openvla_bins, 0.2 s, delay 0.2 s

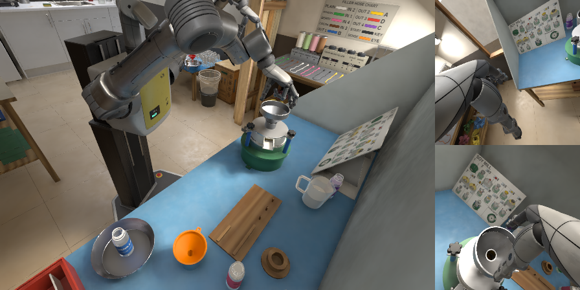R 238 -179 818, 0 73 68, 89 31 -34, 101, tips 9 -8 134, 25 107 137, 7 111 136, -11 43 72. L 172 -587 1122, -7 76 65, -95 -25 19, 104, tips 9 10 133, 25 -112 135, 7 -113 135, -11 -113 131. Base. Camera 1464, 7 -76 -65

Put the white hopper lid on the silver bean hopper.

108 152 112 128 128 128 237 128 128 128 128 124 128 128 128 128 128 128 128 128 128 128 128 128 128 255 128 128 128 128 128 128 128 128 128 128 128 128 128 128 128
